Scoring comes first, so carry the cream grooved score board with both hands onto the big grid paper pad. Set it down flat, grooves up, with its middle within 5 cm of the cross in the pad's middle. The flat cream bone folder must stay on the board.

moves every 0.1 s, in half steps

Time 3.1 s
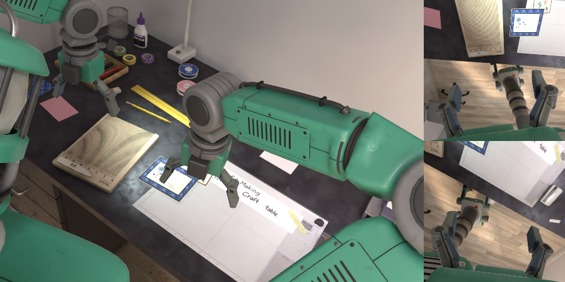C544 R514645368500600500595500468116e567567306 L452644420500600500595500468116e392554371

R498498500500500500460 L498498500500500500460
R493502509500492500500 L493502505500510500500
R483508524500478500500 L486512516500524500500
R472518545500470500500 L476522531500534500500
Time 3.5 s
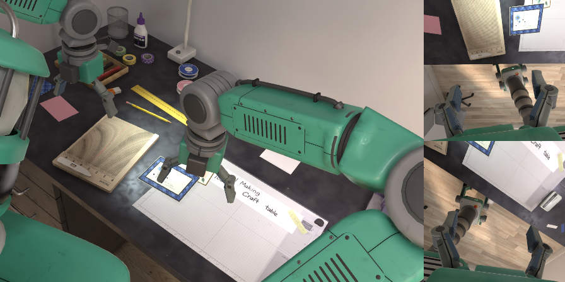C544 R512646371500600500598500478108e567568309 L450646423500600500590500457111e391555374

R464526560500468500500 L468532542500538500500
R460532567500468500500 L465538546500538498500
R460532567502468500500e473526581 L466538544500536498500
R463534566502468500500e473532579 L468538542502536500500
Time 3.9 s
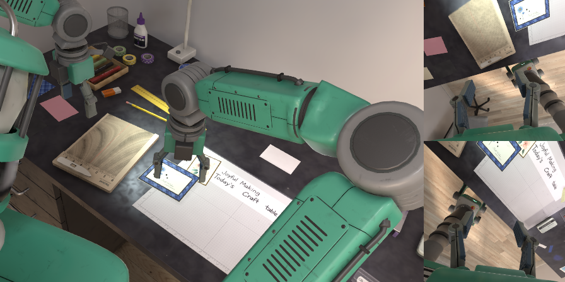C544 R504654386500600499600500502076e560571326 L443655433500600499574499433076e385560384

R463536564502468500500e470534575 L470540540502536500500
R463538564502468500500e468536572 L470544538500536500500
R463540564502468500500e466540570 L470544538500538500500
R465542564502468500500e465542566 L472546539500538500500
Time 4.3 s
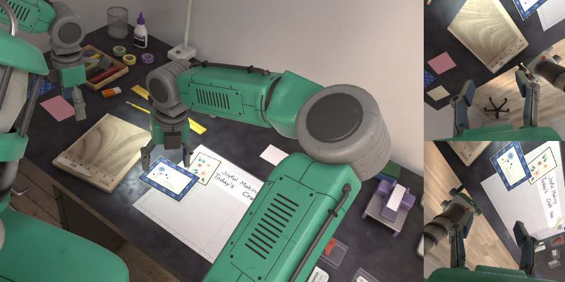C544 R497663401500600499596500526076e553578342 L437665442500600499552500415076e381567394

R467544560502470500500e465546564 L473546537502536500500
R466544558502470500500e465550560 L473548535502536500500
R466546558502468500500 L475548533500536500500
R468550558502468500500 L478552531500536498500
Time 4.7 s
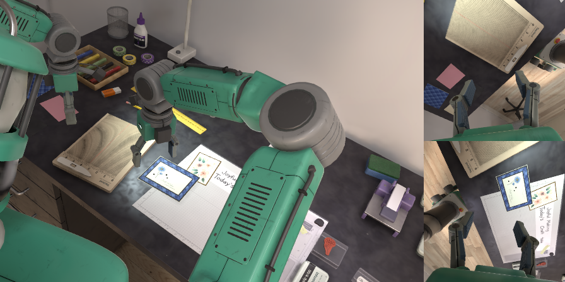C544 R491672412500600499589500546076e545588355 L432675449500600499531499405076e377576402

R470552556502468500500 L478552529502536498500
R473556553502468500500 L480554528502536500500
R473558549502468500500 L482554526500538500500
R475560547502468500500e462568539 L483556524500538500500
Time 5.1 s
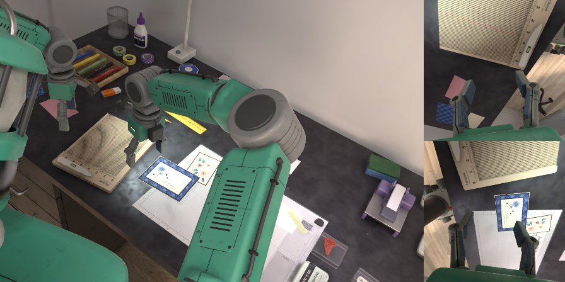C544 R483687426500600499573500568076e536600365 L428689457500600499499499400076e374586409

R478564543502468500500e465574536 L485560520502536500500
R483564536502470500500e468570530 L490556515502536500500
R486562526502470500500 L492552511502536500500
R491552519502468500500 L495542507502536500500
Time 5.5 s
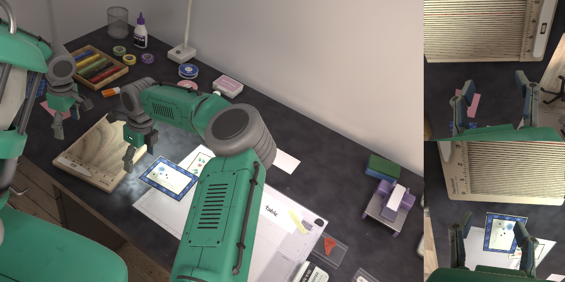C544 R479701434500600499555501584076e529614371 L425702461500600500472500404076e373596415

R495540509502468500500 L498532502500536500500
R499522504502478500500 L498516500500528500500
R502506498502490500500
hold
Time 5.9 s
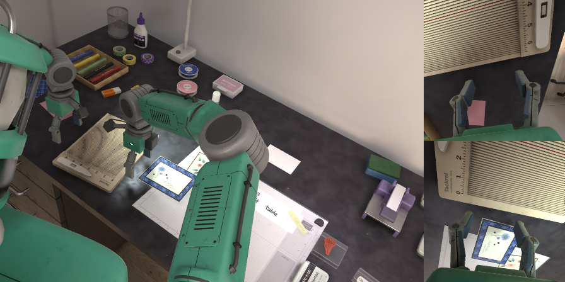C544 R479706435500600500543500590076e527619373 L424706461500600499457499410076e373600416

hold
hold
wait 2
R501494496 L503494494
L503492494
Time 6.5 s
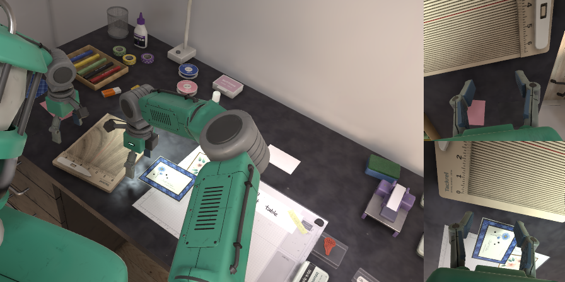C544 R479706435500600500543500590076e527619372 L425706461500600500457500410076e373600416

R501494496
hold
hold
R505510497 L502510498e501520506
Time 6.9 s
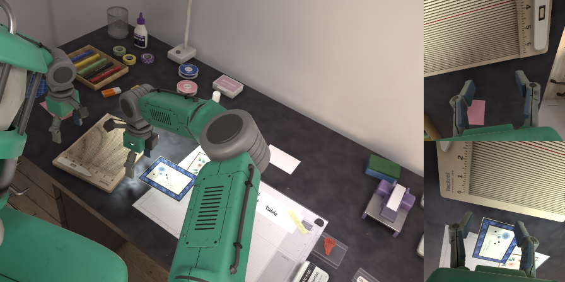C544 R479705435500600500543500590076e528619372 L425706461500600500457500410076e373600416

R506522497 L504522499502500500500e505528509
R505526497 L504524499
R498518500 L506516497
R490508503500500500500 L513508492
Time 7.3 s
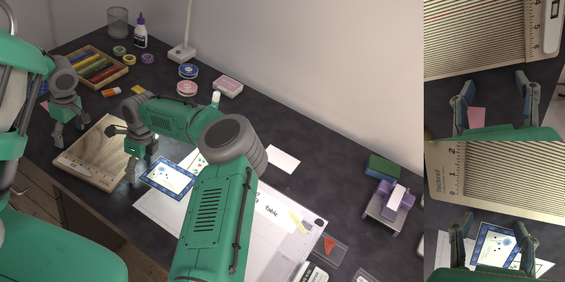C544 R479711435500600500543500590076e527622373 L426711461500600500457500410076e374603417

R481502505 L520502487
R479498507 L524498485
R481496505 L522496487
R485492504 L516492490
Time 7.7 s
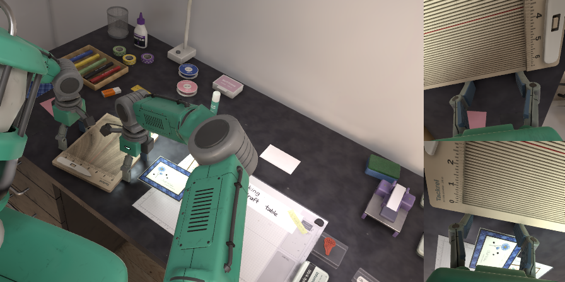C544 R476711437501600499543500590076e523624374 L429711459499600501457500410076e377603417

R483488504 L518488488
R484474502 L520476489
R484462502 L520462489499502496500
R484452502e498492500 L520452489
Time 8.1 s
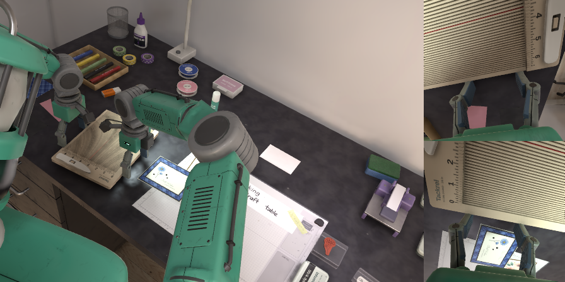C544 R476707437502600499543500590076e523621374 L428707460498600501457500410076e377601416

R484448502 L518450488
R486454502 L520454489
R484464502 L520464487
R484476502 L518476486
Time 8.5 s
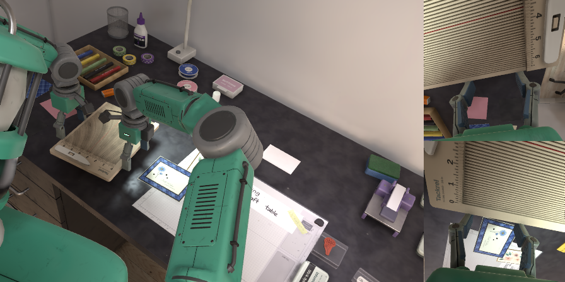C544 R476700437502600499543500590076e524618373 L429700460498600501457500410076e375596415

hold
hold
hold
Le493520509
Le478532513
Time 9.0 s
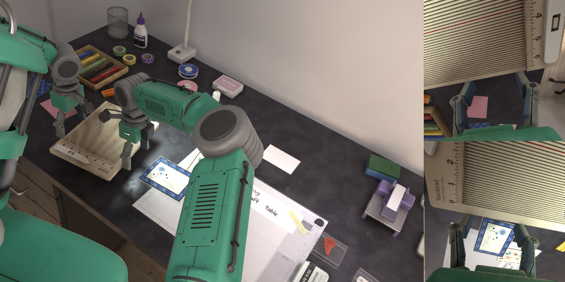C544 R476699437502600499543500590076e524617373 L429699459498600501457500410076e374597415

Le470542516
Le469548518
Le470550516
L520494489e474552515
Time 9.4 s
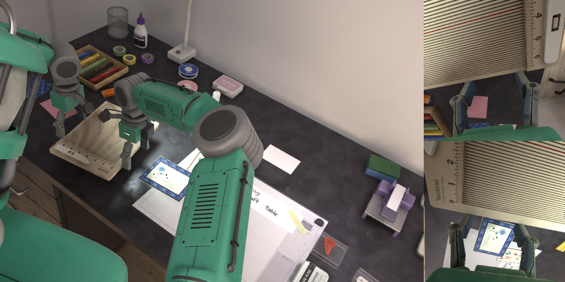C544 R476699437502600499543500590076e524617373 L429699459498600501457500410076e366605418

R495492495 L531494482e492538511
R510490485 L546492474e517518506
R532490474503502505500 L568490463e540506503
R547492464 L583490453499504496500e554504503
